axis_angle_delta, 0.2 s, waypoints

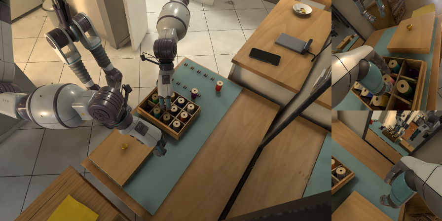R 797 -295 182, -1 0 -100, 98 17 -1, 42, tips 21 27 153, 30 89 154, 6 89 154. L 675 -60 79, -1 -3 -100, -71 71 -1, 26, tips 22 -33 153, 30 -79 155, 5 -81 155. Camera 1025 -485 899, -32 41 -85, 79 61 -1

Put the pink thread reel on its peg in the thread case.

right position: 0.0 0.0 0.0; gripper: 4.2; thumb: 0.0 0.0 0.0; index: 0.0 0.0 0.0; middle: 0.0 0.0 0.0
left position: 0.0 0.0 0.6; gripper: 2.9; thumb: 0.0 0.2 0.0; index: 0.0 -0.2 0.0; middle: 0.0 -0.2 0.0
